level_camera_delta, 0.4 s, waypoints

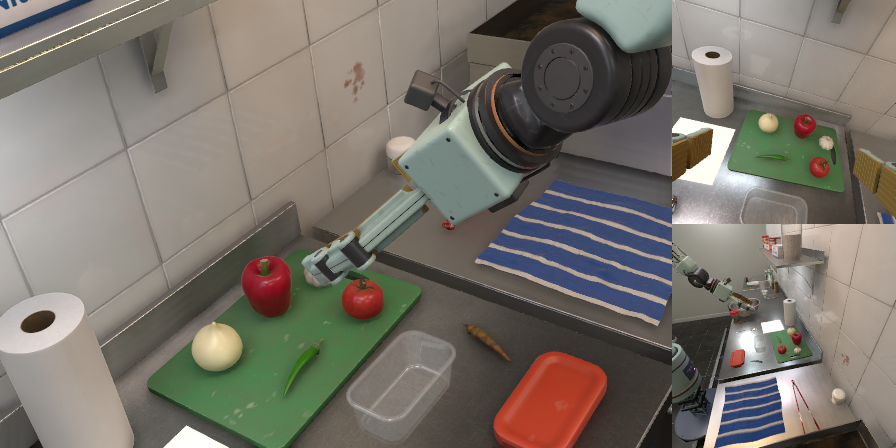R -32 476 735, -60 64 48, 55 -11 83, 176. Camera 801, -7 55 83, 99 12 0

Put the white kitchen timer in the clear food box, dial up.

R501503510501498494459
